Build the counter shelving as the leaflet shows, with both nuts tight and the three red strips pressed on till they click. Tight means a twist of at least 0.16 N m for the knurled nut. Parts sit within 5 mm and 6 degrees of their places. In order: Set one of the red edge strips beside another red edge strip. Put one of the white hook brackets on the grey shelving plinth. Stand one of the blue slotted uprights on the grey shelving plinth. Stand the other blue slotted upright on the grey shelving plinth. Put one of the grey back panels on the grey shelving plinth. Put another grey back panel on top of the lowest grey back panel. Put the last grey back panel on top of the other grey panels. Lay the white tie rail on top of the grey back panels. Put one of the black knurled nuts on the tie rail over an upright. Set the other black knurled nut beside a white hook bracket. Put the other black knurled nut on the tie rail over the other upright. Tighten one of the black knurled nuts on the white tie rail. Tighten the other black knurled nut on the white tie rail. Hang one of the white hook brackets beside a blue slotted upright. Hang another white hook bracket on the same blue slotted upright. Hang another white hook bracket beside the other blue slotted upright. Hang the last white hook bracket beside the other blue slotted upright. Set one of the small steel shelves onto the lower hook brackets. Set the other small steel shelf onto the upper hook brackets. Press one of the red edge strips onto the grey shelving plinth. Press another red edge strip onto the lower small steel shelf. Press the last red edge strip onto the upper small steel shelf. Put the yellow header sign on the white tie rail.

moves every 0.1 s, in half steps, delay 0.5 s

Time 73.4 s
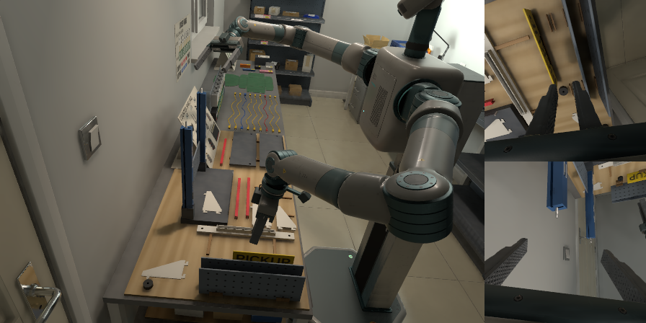C531 R474586569460547421585487450126e576567661 L522668424482598500485497401026e581576359

hold
hold
hold
L499498503e490492503
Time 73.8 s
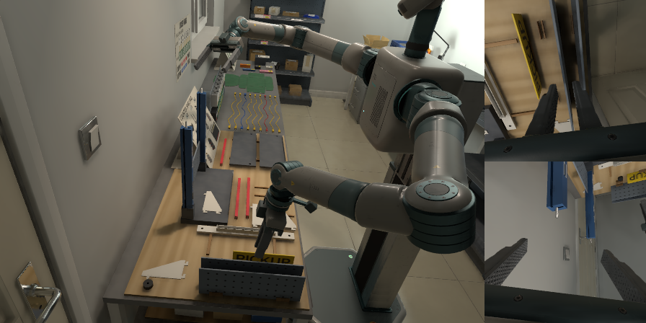C531 R474586569460547421585487450126e576567661 L525671416482598498496497400026e589577356

hold
L499498503
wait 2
L503498501
hold
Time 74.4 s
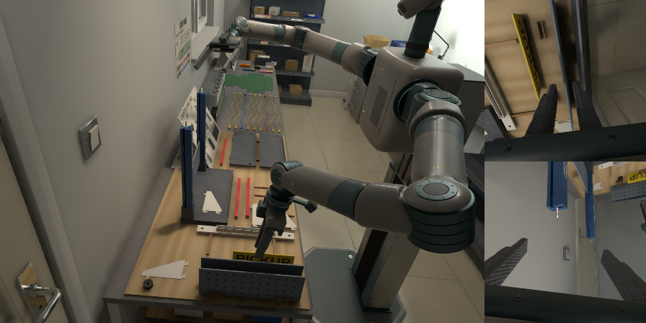C531 R474586569460547421585487450126e576567661 L525671416482598498496497400026e588577356

L500514500
L496542500
L490566499
L487580498
L487574498
L492560498
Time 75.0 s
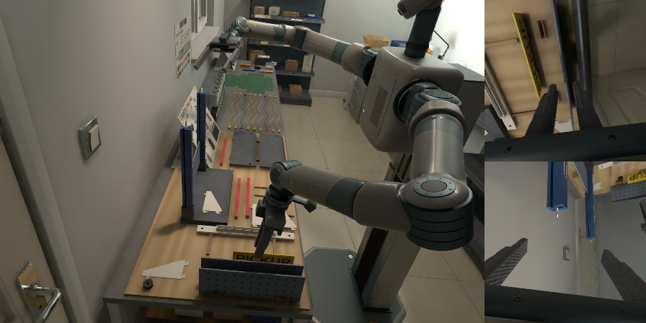C531 R474586569460547421585487450126e576567661 L524671417482598498496497400026e588576356

L495540499
hold
L500508500
hold
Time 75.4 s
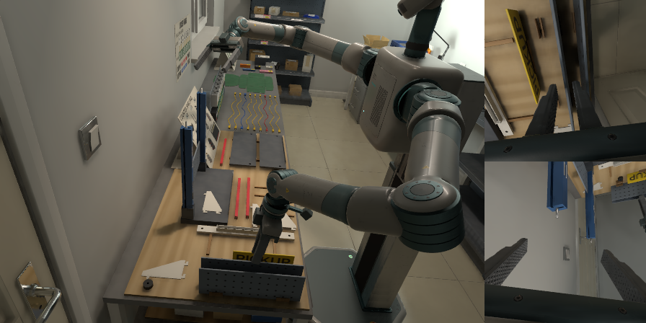C531 R474586569460547421585487450126e576567661 L523677417483598498496497400026e585580358

L503500501500500500474
hold
hold
hold
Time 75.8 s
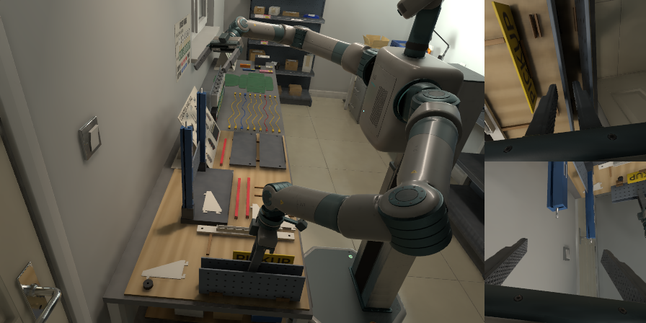C531 R474586569460547421585487450126e576567661 L521688416483598497496497400026e583583359

L503486501
L503464501
L501444502
L501430502e508470493
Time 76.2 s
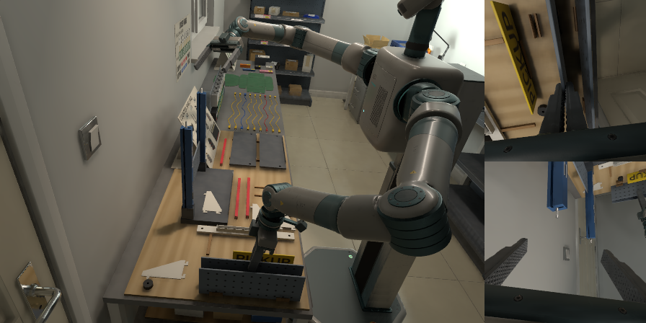C531 R474586569460547421585487450126e576567661 L521688416483598497496497400004e582584359

L503438501e508472493
L503458501
hold
hold
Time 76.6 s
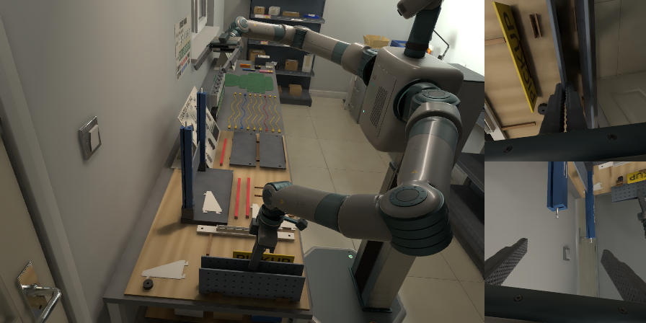C531 R474586569461547421585487450126e576567661 L521686416483598497496497400004e583583359

hold
hold
L494466532500510500500
L486434562500522500500
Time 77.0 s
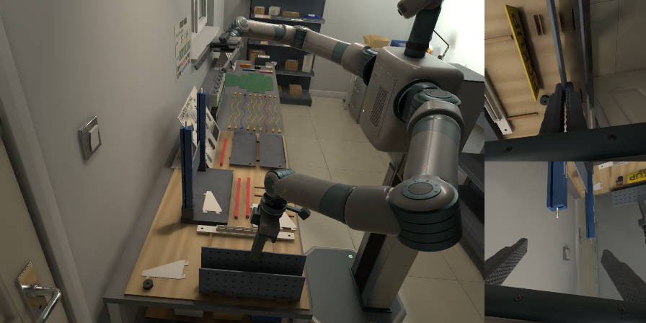C531 R474586569460547421585487450126e576567661 L522677416483598498496497400004e585579358

L478404591500532500500
L476396599500536500500
L477396601500538500500e432456541
L477396601502538499500e434450545
L477396601502536499500e431446551
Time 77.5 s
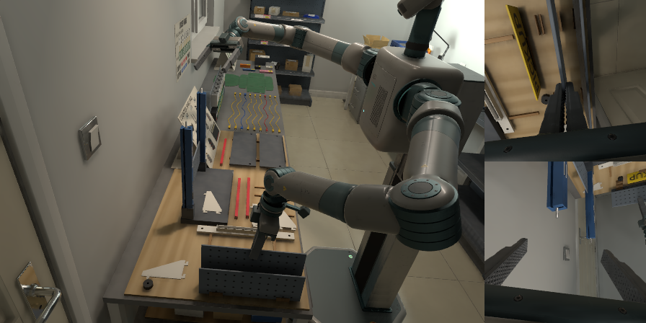C531 R474586569460547421585487450126e576567661 L521675418483598498494497400004e584578358

L477394601502536499500
L477394601501536502500
L477394601501538502500
L474396600501538502500
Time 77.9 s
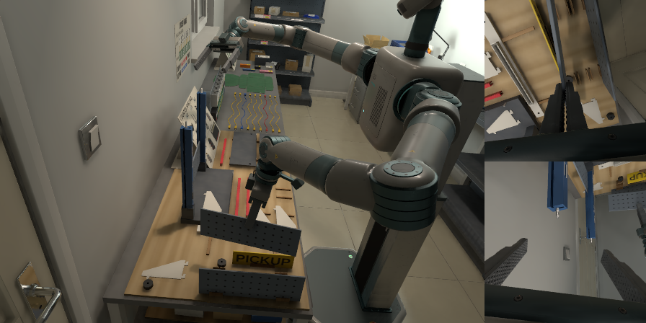C531 R474586569460547421585487450126e576567661 L517659434483599501474497404004e576573363

L470396598502540499500
L459398595502540499500e439448577
L450400591502544499500e443448579
L440404586501546502500
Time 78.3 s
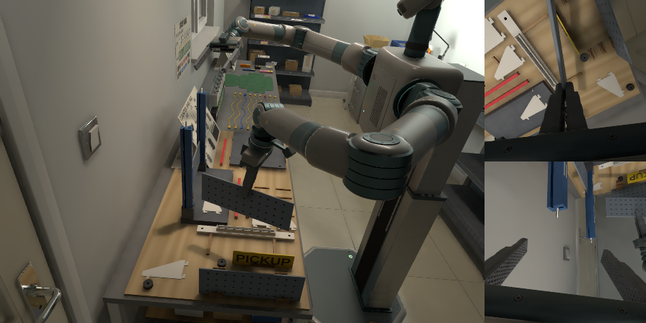C531 R474586569460547421585487450126e576567661 L513642450484599505455497411004e565565371

L433404583501548502500
L429406580501548502500
L428406581503548501500
L429406580503548501500
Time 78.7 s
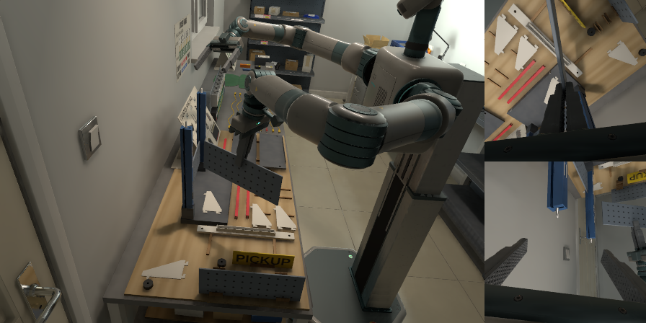C531 R474586569460547421585487450126e576567661 L507626466487599509436498423004e555556382

L428406578501548502500
L428406578501548502500e456464620
L428406578501548502500e459464630
L429406580501548502500e466462640
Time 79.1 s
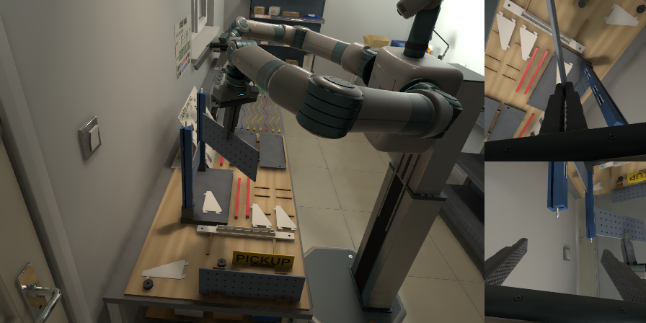C531 R474586569460547421585487450126e576567661 L496611479490599513418499443004e546549395

L429410580501548502500
L433422583501542502500
L440436586501538502500
L449466594501526502500
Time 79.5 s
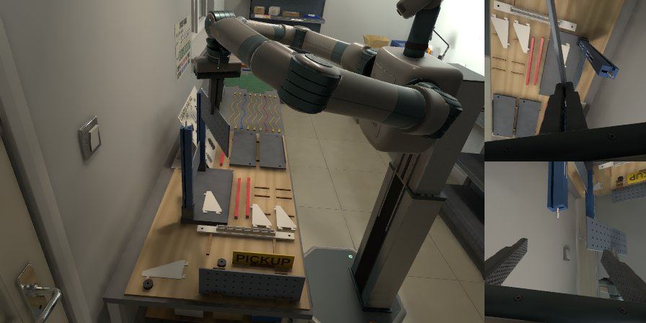C531 R474586569460547421585487450126e576567661 L485598491494599515406500465004e539544412

L456494606502516503500
L470514593
L485516560499502503500
L496508524
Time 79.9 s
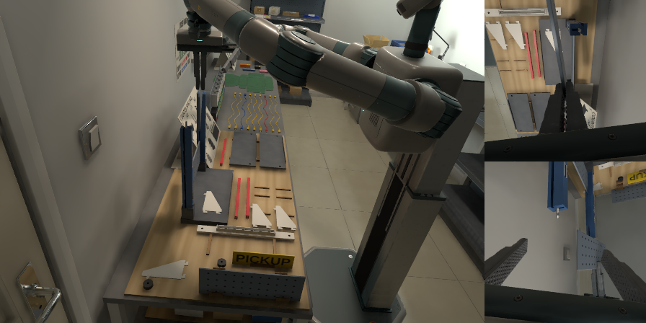C531 R474586570460547421585487450126e576567661 L471582506500599517400501494004e533538435

hold
hold
hold
L506520494
